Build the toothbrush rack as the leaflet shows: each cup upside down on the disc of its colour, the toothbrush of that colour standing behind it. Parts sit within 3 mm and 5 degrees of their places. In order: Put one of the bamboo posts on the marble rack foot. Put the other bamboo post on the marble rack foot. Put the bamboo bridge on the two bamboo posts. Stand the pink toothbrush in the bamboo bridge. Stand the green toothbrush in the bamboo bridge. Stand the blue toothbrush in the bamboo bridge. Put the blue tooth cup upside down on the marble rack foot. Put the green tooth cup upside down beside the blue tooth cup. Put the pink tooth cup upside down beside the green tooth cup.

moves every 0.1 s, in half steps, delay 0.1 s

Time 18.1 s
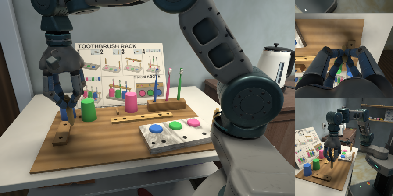C523 R449558373499600501416499554011t500487657i516500657m500517657r486500656e521483354

R604508486m501467478
R604508486m501467477
R603506489m501467477
R603506489m501467477
R604508486m501467478
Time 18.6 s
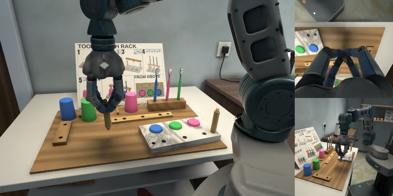C523 R474559370499600501416499554011t500487657i516500657m500517657r486500656e541477349

R602508487m501467478
R599508489m502467478
R590510490m502467478
R566514491i466500477m502467478
R541518496m502467478
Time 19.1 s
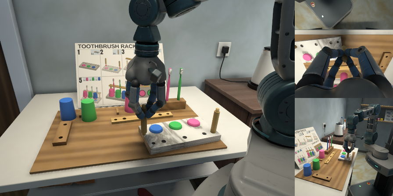C523 R503562367499600501416499554011t500487657i516500657m500517657r486500656e567472341

R517518498t501518489i469500480m502470480r525500483
R504514500t501514492i475500485m502476485r520500488
R500508500m502476486
R498504501m502475486
R500502500m502475486
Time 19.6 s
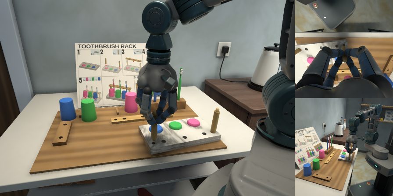C523 R506566366500600500416500554012t500487657i516500657m500517657r486500656e567472340

Rm502475486
Rt501514493m503475485
Rt501514493m503475485
Rt501514493m503475485
R502504499498500505500t501514492m503475485
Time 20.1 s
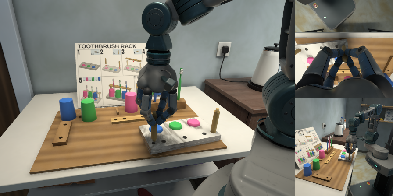C523 R506566366500600500416500554012t500487657i516500657m500517657r486500656e567472340

R504508498499500510500t501514492m503475485
R506512499t501514492m503475485r520501488
R502514499499500503500t501514493i475501485m503475485r520501488
R500516500t501514493i475501485m503475485r520501488
R500516500t501514493i475501485m503475485r520501488
